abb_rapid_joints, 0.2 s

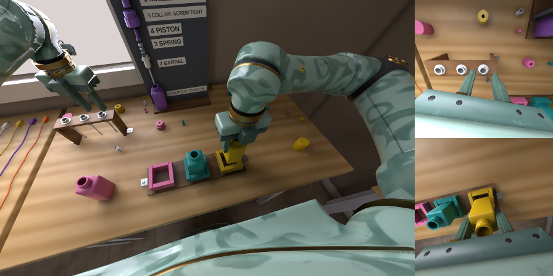R joints 92 42 -76 137 -132 124 52, 337 -144 114, 0 0 -100, 0 -100 0, 45. L joints 89 37 -63 83 132 -139 -98, 569 243 141, 0 0 -100, -24 -97 0, 36. Torso joints 281. Base. Camera 159 -18 445, 55 -14 -82, -25 -97 0
T_ROB_R: MoveAbsJ [91.6,41.8,-76.3,137.1,-131.5,124.4,51.5], vmax, fine, tool0;
T_ROB_R: g_MoveTo 45.2;
T_ROB_L: MoveAbsJ [89.1,36.5,-63.3,82.6,131.6,-139.1,-98.4], vmax, fine, tool0;
T_ROB_L: g_MoveTo 36.1;
Set_torso [281.3];
Set_base [0.0,0.0,0.0];

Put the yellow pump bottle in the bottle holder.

T_ROB_R: MoveAbsJ [91.5,41.4,-76.6,136.7,-131.8,124.2,51.7], vmax, fine, tool0;
T_ROB_R: g_MoveTo 35.3;
Set_base [0.0,-0.1,0.0];
